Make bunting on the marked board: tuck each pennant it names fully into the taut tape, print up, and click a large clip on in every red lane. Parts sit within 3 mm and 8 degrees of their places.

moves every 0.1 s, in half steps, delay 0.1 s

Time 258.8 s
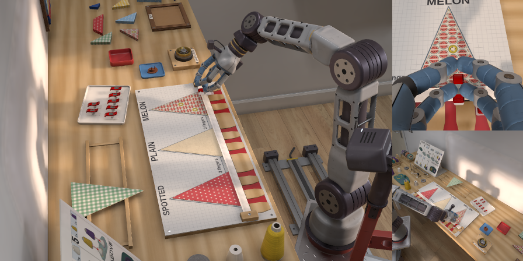C541 R512745588434574487480499598000t518494646i518506646m482510647r482492647e604681518

R561518498499498497500
R534516498
R515510501
hold
hold
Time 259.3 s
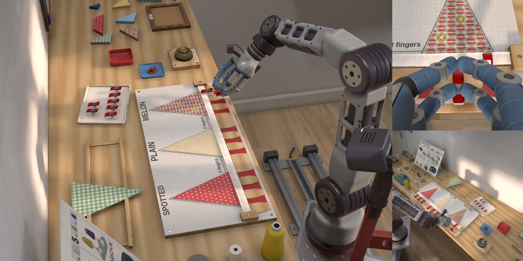C541 R521748587435575487479500598000t518494646i518506646m482510647r482492647e606681515

hold
R511512501
R521522501t500502499
R521522503
R513518502
R500512500
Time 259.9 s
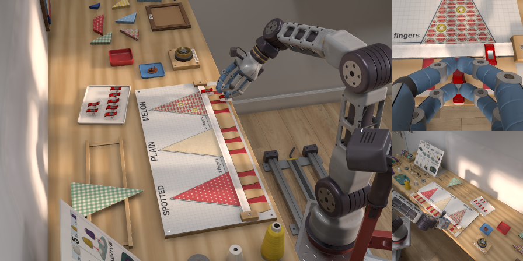C541 R525752588435575486479500598000t518493646i518506646m482510647r482492647e607681515

R486506498
R471502495
R461502493
R458502491
R460500492
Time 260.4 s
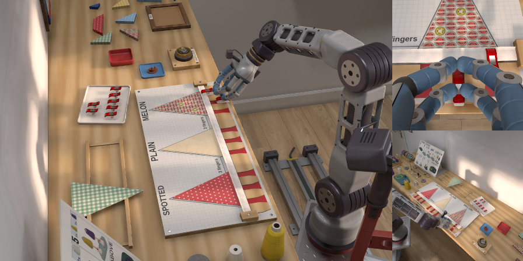C541 R520753587435575487479500598000t518493646i518506646m482510647r482492647e606681516

R466500493
R476500495
R487500498
hold
hold
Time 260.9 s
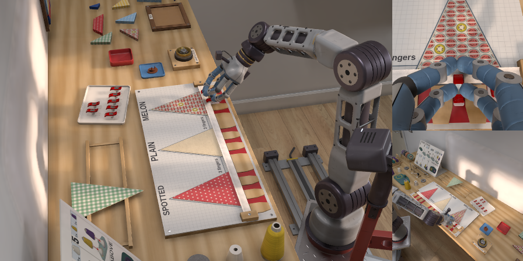C541 R513753585435575486479500598000t518493646i518506646m482510647r482492647e604681518

hold
Rt500501499i500498499m500494498r500506498
R500498500t500497500i500502500m500498499r500501499
Rt500493500i500507500m500503499r500495499
R500496500t500492500i500509500m500505499r500494499
R504492500i500507501r500493500
R510490503r500496500
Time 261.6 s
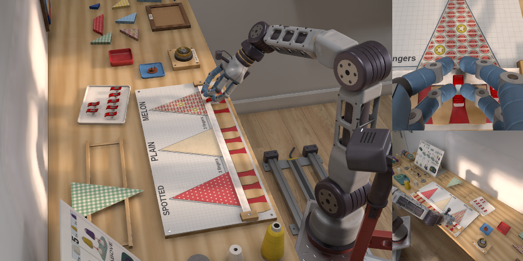C541 R513752585435575486479500598008t518487646i518511646m482511646r482489646e604681518

R520496505t500500501i500501500
R530502508
R531502506
R522500504
hold
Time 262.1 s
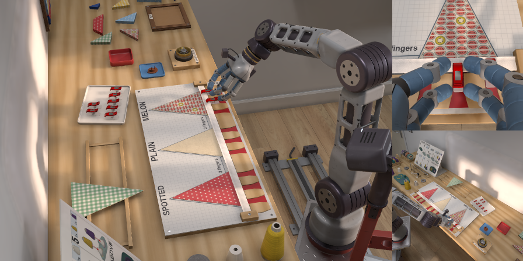C541 R519751587435575487479500598013t518485647i518515646m482515646r482485646e606681516

hold
R500502500
hold
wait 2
R500502500t500505499i500497500m500498500r500503500
R500506500t500506499i500496500m500496500r500504500
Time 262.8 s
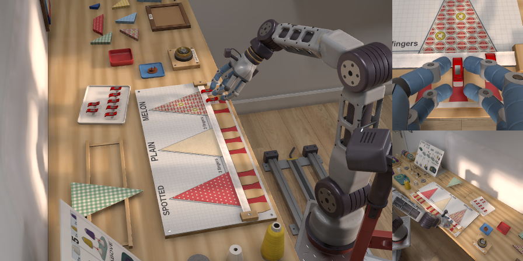C541 R520752587435575487479500598012t518486647i518514646m482514646r482486646e606681516

R498510499
R498512499t500504500i500496500m500496500r500504500
R496508500t500504500i500496500m500496500r500504500
R494504499i500496500m500496500r500504500
R490500497t500503500i500496500m500496500r500504500
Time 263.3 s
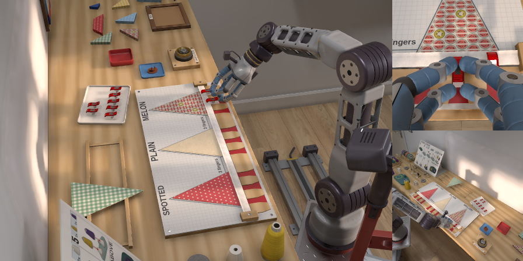C541 R519754587435575486479500598000t518494646i518509646m482509646r482491646e605681517

R490500497i500495500m500496500r500504500
R489500499t500502499i500496498m500497499r500503499
R489500499t500509496i500488494m500489495r500511495
R490500497t500505498i500494497m500495498r500505498
R488500497
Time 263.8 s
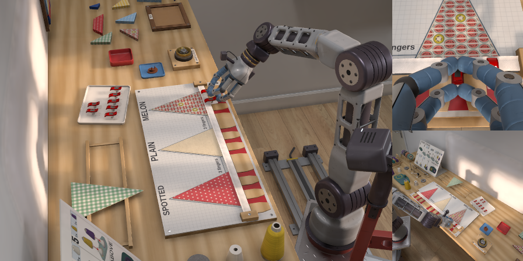C541 R517754586435575487479500598000t518495646i518507646m482506646r482494646e604681517

R484500497
R480502495
R500500500t500503498i500495498
hold
hold
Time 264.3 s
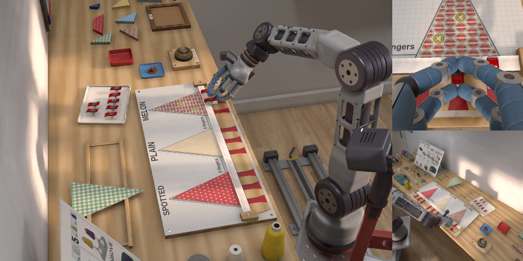C541 R517754586436575487479500598000t518495646i518507646m482506646r482494646e604681517

Rm500496498r500504498
R496500498500500500500t500503499i500496498
hold
R500496500t500502499i500497499m500497499r500503499
R510488503499500502500t500496500i500503500m500503500r500497500
R507478503t500488500i500510500m500511500r500489500
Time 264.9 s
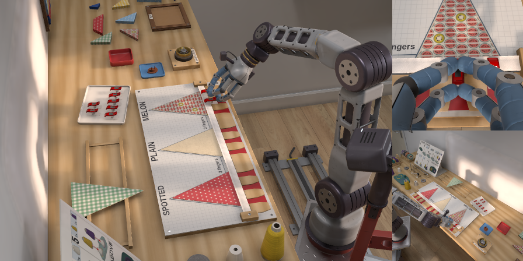C541 R517754586436575487479500598000t518494646i518507646m482507646r482494646e605681517

R479462501t500485500i500514500m500513500r500486500
R443460499500502500500
R413478496t500495500i500506500
R396494495502504501500
R390500494501504503500t500501500r500500501
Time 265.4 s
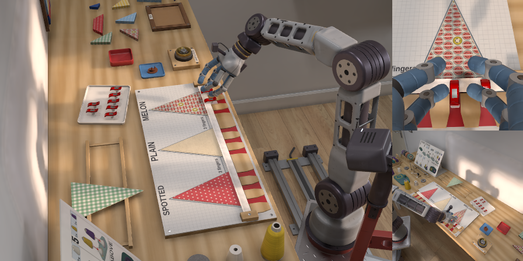C541 R504746586436575487480500598025t518479646i518520646m482520646r482480646e600682521

R390498494499504502500
R392500495499504502500
R392500495501504503500
R392500495502506501500
R390500494500506500500
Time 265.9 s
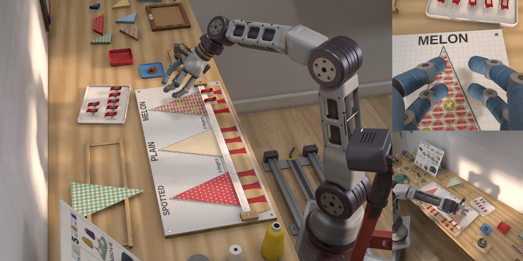C541 R478746585435575489484500599024t518480646i518520646m482520646r482480647e588685528

R390498494499504502500
R392500495499504502500
R392498495501504503500
R392500495501504503500
R391500497501504503500
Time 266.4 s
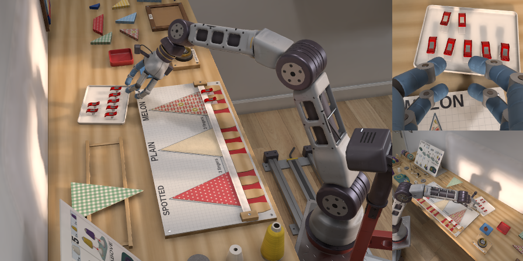C541 R449746583434575492488500599024t518480646i518520646m482520646r482480647e568693536

R392502495
R396504495499502502500
R411506495
R437504497
R463502498
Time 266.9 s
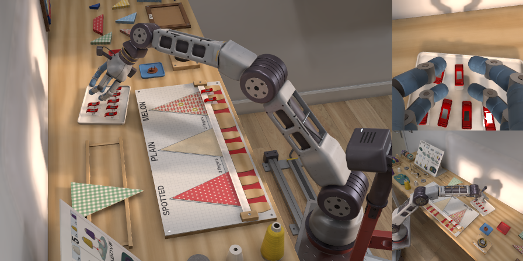C541 R421747582434575493490500600024t518480646i518520646m482520646r482480647e546709542

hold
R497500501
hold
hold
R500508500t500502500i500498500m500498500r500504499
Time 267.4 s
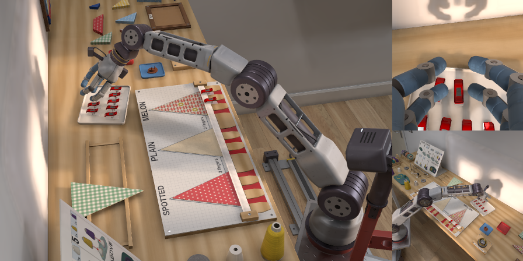C541 R417747581434575493490500600024t518480646i518520646m482520646r482480647e541713543

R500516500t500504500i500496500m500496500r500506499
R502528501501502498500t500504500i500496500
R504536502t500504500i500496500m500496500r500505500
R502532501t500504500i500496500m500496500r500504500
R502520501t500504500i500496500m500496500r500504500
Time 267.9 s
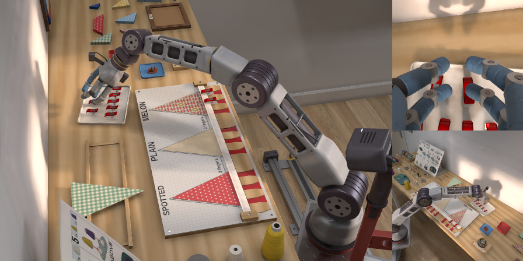C541 R417753582434575494491500600015t518485646i518516646m482516646r482486646e542712543

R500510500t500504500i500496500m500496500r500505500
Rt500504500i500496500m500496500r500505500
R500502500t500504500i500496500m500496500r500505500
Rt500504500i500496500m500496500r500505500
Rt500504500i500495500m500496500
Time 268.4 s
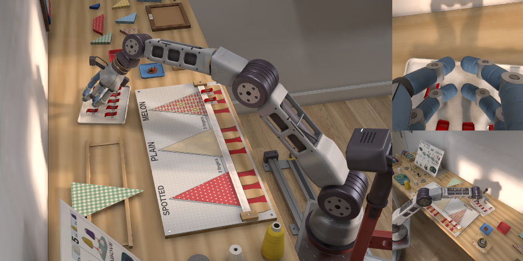C541 R417755582434575494491500600005t518491646i518511646m482511646r482492647e542712543

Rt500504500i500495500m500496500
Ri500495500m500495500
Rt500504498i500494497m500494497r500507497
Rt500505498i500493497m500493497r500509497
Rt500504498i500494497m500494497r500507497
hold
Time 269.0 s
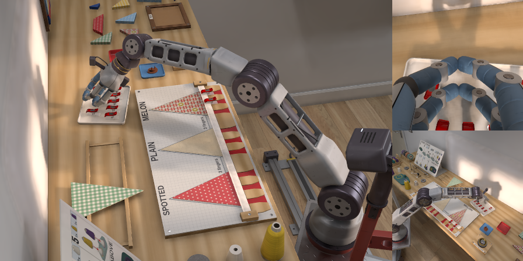C541 R417755582434575494491500600000t518494647i518507647m482507647r482495647e542712543

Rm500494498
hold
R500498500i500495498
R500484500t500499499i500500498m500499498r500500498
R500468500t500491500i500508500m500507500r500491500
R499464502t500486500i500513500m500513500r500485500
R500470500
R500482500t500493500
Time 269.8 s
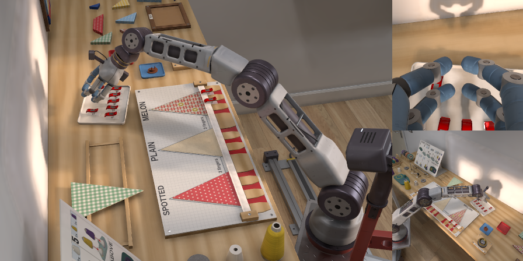C541 R417749582434575494491500600019t518482646i518517646m482517647r482484647e542713543

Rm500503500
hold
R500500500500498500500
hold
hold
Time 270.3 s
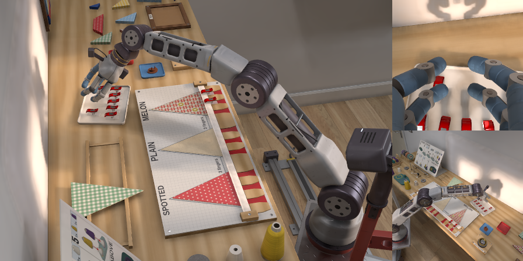C541 R417748582434575494490500600024t518480646i518520647m482520647r482480647e542713543

R500500491500506500500
R501500480500512500500
R499498471500518500500
R498498466500522500500
R499498469500520500500
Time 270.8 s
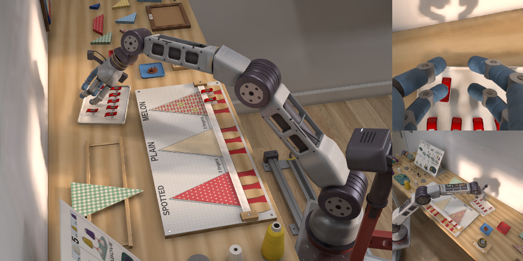C541 R417748577434575502502500600024t518480646i518520647m482520647r482480647e544709537

R500498476500516500500
R499502488
hold
R500500500
hold
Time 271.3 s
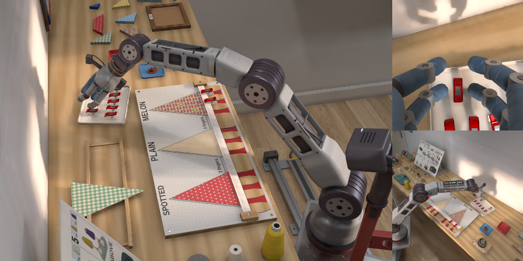C541 R417748574434575506510500600024t518480646i518520647m482520647r482480647e545707534

R500500500t500501500i500498500m500498500r500502500
R500508500t500505500i500495500m500495500r500505500
R500516500m500495500r500505500
R500526500t500504500i500495500m500495500r500505500
R500532500t500504500i500495500m500495500r500505500
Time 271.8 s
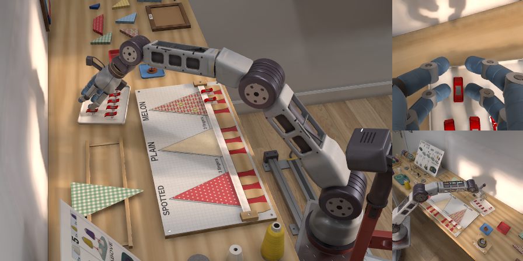C541 R417750574434575506510500600016t518484646i518516647m482516647r482484647e545707534

R500528500t500504500i500495500m500495500r500505500
R502520501t500504500i500495500m500495500r500505500
Rt500504500i500495500m500495500r500506500
R500502500t500504500i500495500m500495500r500506500
Rt500504500i500495500m500494499r500506499
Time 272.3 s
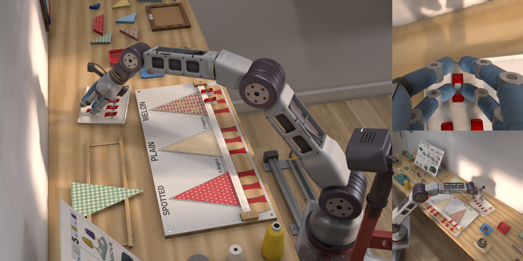C541 R417755574434575506510500600002t518491646i518508647m482510647r482490648e546706534

Rt500504500i500496500m500494499r500506499
R500504500t500501500i500498500m500497499r500504499
Rt500504497i500493496m500490495r500510495
R500502500t500510495i500484492m500482491r500518491
R500488500t500515492i500477486m500474485r500527485
R506472501t500509496i500486493m500482491r500518491
R533456500502498501500t500501499i500497498m500492496r500508496
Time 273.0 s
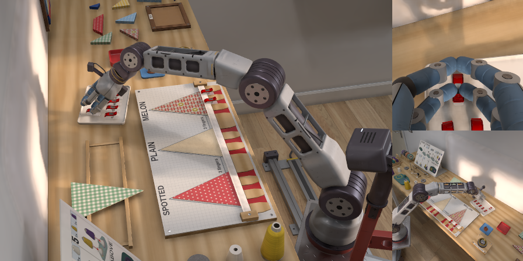C541 R417753574434575506509500600000t518494646i518504646m482509647r482492648e546706534

R564450500500496500500t500500499i500498499m500493497r500507497
R590462501500494500500i500498499
R606484502500492500500
R613494501500490500500
R615498501500490500500
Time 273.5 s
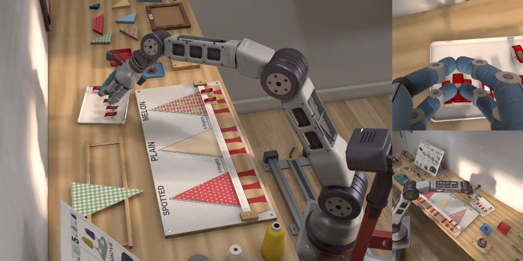C541 R435745574434575504505500600000t518492645i518505646m482509647r482491647e562695531

R612500502499490497500
R612500502499488497500
R612502502501488498500
R613500501501488498500
R613500501499488497500
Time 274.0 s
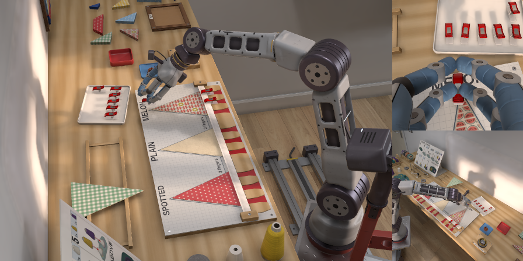C541 R468745574433574497494499600000t518492645i518505646m482509647r482491647e589683523

R612500502498488499500
R612500502500490500500
R612500502501490498500
R613500501499490497500
R610502502499492497500
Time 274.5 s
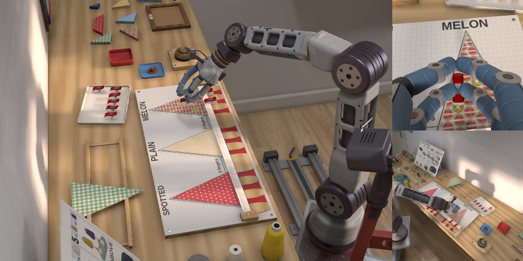C541 R499745574434574490484499599000t518492645i518505646m482509647r482491647e606681513

R606508502501494498500
R597514502501494498500t500503500i500496499
R571516500
R544516501
R519512502
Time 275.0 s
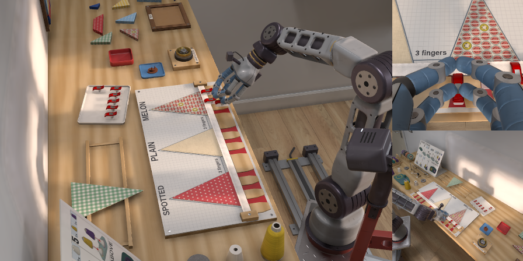C541 R521747575434574487480499598000t518492646i518505646m482509647r482491647e612680505

Ri500496498
R500502500498500499500
hold
hold
R512510503
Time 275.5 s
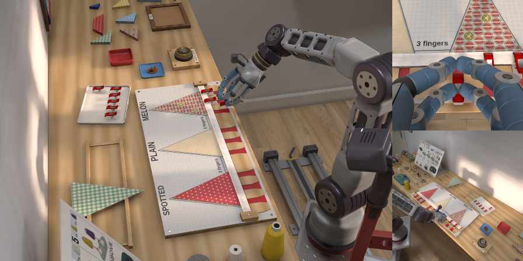C541 R524748575435575487479499598000t518492646i518505646m482509647r482491647e612680504

R524520505t500502499i500497498
R522524504
R513520502
R500512500
R487504498
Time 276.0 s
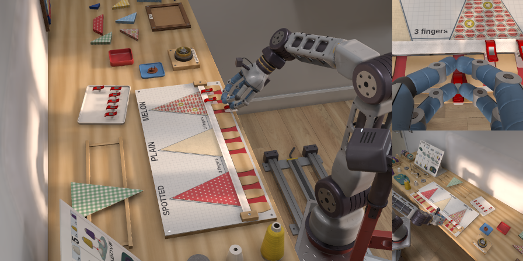C541 R528753575435575487480499598000t518493646i518506646m482509647r482491647e612680504

R471504495
R460502492
R456502490
R458502491
R468502493
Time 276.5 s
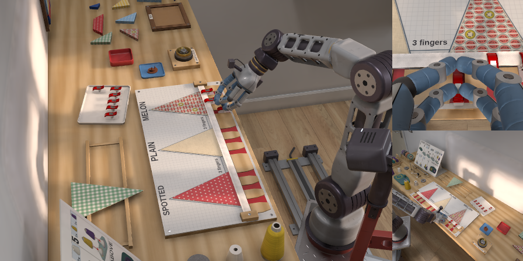C541 R520753574435575487480499598000t518493646i518506646m482509647r482491647e611680507

R476502495
R486502498
hold
hold
hold
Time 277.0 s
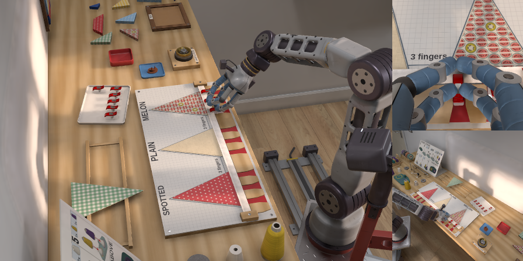C541 R516753573435575487479499598000t518493646i518506646m482509647r482491647e610680508

Rt500501499i500497499m500494497r500506497
R498500499t500498500i500502500m500498498r500501498
R498498499t500494500i500507500m500504499r500496499
R500496500t500494501i500509501m500505500r500494500
R504492502m500506500r500494500
R510490503m500503500
R520494505t500499500r500499500
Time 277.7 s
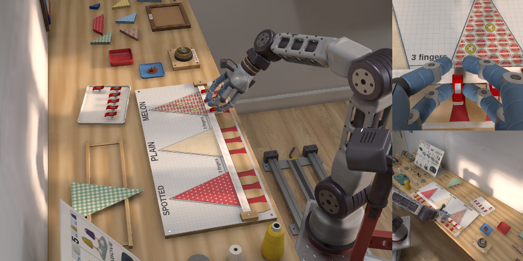C541 R516752573435575487479499598012t518486647i518514647m482514647r482486647e610680508

R528500507
R529504505
R521502503
R510500503
R504500502
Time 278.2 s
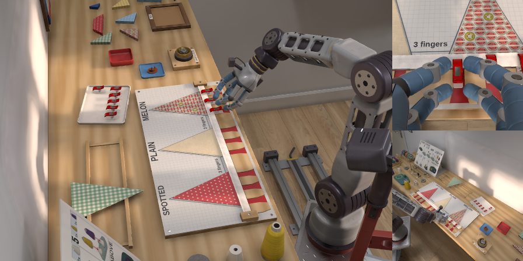C541 R522752574435575487480499598013t518486647i518515647m482514646r482486647e612680506

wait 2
Rt500502500i500498500m500499500r500502500
R500504500t500505500i500494500m500496500r500505500
R498510499t500505500
R498512499t500505500i500494500m500496500r500505500
R497512501t500505500i500494500m500495500r500505500
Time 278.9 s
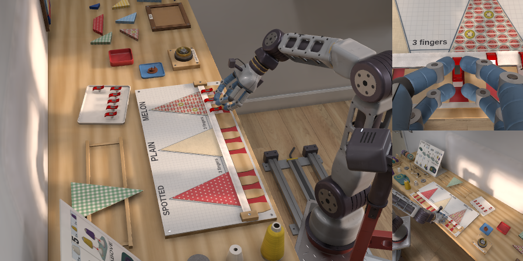C541 R522753574435575487479499598003t518491647i518509647m482511646r482490647e611680506

R496508500t500505500i500495500r500505500
R492502498m500495500r500505500
R490500497t500502499i500496498m500498499r500503499
R490500497t500505497i500491496m500494497r500506497
R490500497t500505498r500506497
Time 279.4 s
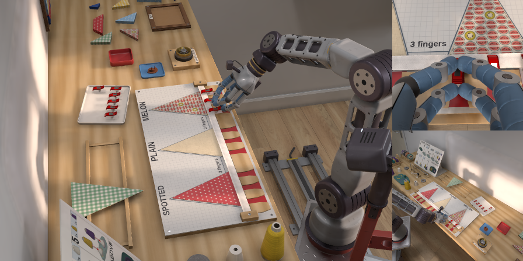C541 R520754574435575487479499598000t518494647i518507647m482508647r482494647e611680507

R490500497i500492497m500494498
R487500498t500505498
R486502498500500500500
R484500497
R500500500t500504498i500493497m500496499
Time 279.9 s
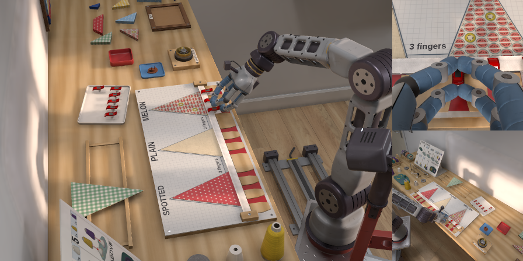C541 R519754574436576487480500598000t518494647i518506647m482506646r482494646e611680507

Rr500505498
Ri500494497
Rm500496498
Rt500504498
R496500500500500500500r500504498
R502494501t500502499i500496498m500497499r500503499
R512486503t500495499i500503499m500504500r500496500
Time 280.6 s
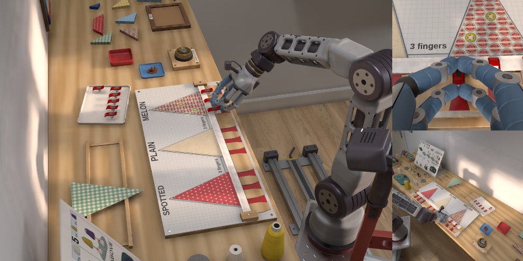C541 R520754574436575487479499598000t518494647i518506647m482507646r482494646e611680507

R505474509t500487500i500512500m500511501r500488501
R473462516500502500500t500485500i500515500m500514500r500485500
R437462521501506498500t500489500
R411480528501508498500t500496500m500506500
R396494532501508498500i500502500r500498500
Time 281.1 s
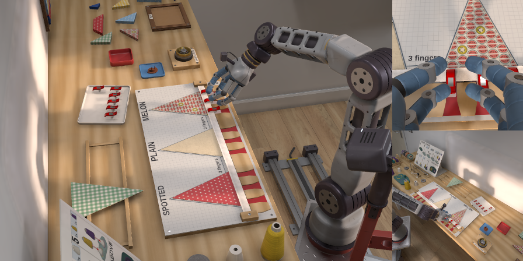C541 R514747577436576488481499598023t518479647i518519647m482519646r482482646e609680510

R392500535499510497500
R392498535500512496500
R392500535502514496500
R393500533501514498500t500501500i500499500m500499500
R393500533501512498500
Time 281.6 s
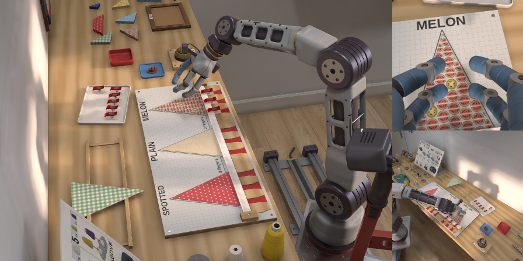C541 R486746586438578495491500600026t518479647i518521647m482521646r482479646e592683525

R392500535502512496500
R392500535502512496500
R393498533501512498500
R391500532498510499500
R393502533498508499500
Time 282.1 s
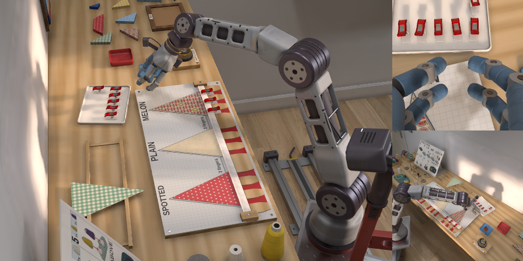C541 R455746596441581502503500600024t518480647i518520647m482520646r482479646e565696541

R400506534
R414506528502502501500
R440506520
R466502510
R487500505
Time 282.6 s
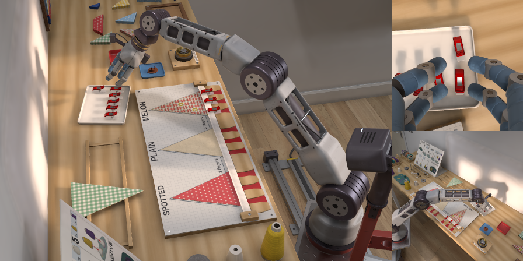C541 R434748603443582503506500600024t518480647i518520647m482520646r482479646e548711549

hold
hold
R500506500t500501500i500498500m500499500r500501500
R500514500t500505500i500495500m500496500r500504500
R500526500i500495500
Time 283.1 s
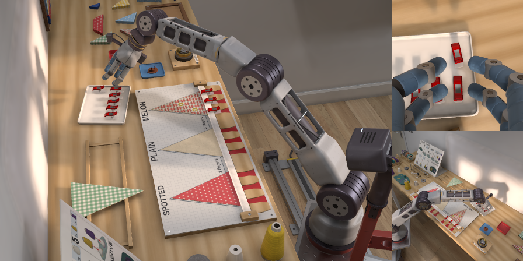C541 R432748603442581504506500600024t518480647i518520647m482520646r482480646e546713550

R500534500t500505500i500495500m500496500r500504500
R502530501t500505500i500495500m500496500r500504500
R502518501t500505500i500495500m500496500r500504500
R500508500t500505500i500494500m500496500r500504500
Rt500505500i500494500m500496500r500504500
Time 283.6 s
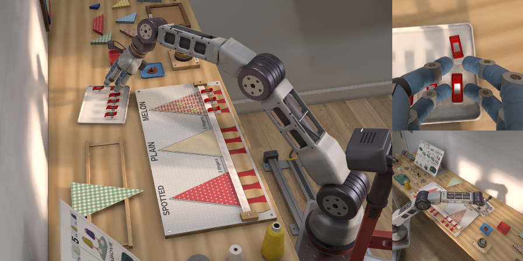C541 R432755603442581504506500600009t518488647i518513647m482514646r482485646e547712550

Rt500505500i500494500m500496500r500504500
Rt500505500i500495500m500496500r500504500
Rm500495500r500505500
Rm500495500r500505500
R500498500m500495500r500505500
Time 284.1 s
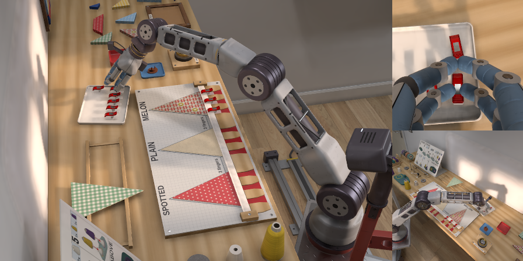C541 R432755603442581504506500600000t518494647i518507648m482509647r482490647e547712549

R501486498t500503499i500494498m500497499r500503499
R506472496t500505498i500492496m500494497r500506497
R530454483500498500500
R558450470500496500500
R582462457500494500500
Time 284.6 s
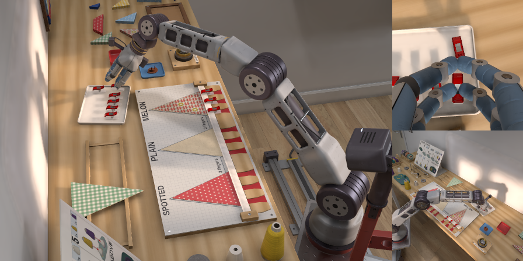C541 R435750602442581503506500600000t518494647i518506647m482508647r482491647e549709548

R595486450500494500500
R601496446500492500500
R601498446501492498500t500504498
R601500446499490497500
R601500446499490497500i500494497
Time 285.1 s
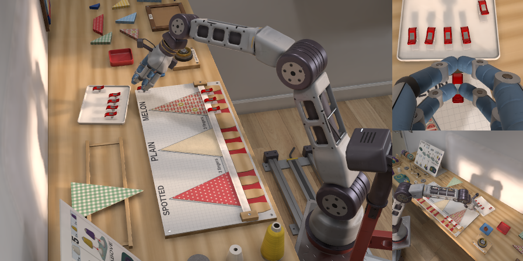C541 R462745587441581500499499600000t518494647i518506647m482509647r482491647e578688531

R600500448498490499500t500503498
R601500446500490500500
R601502446501488498500
R601500446499488497500
R598500447499490497500
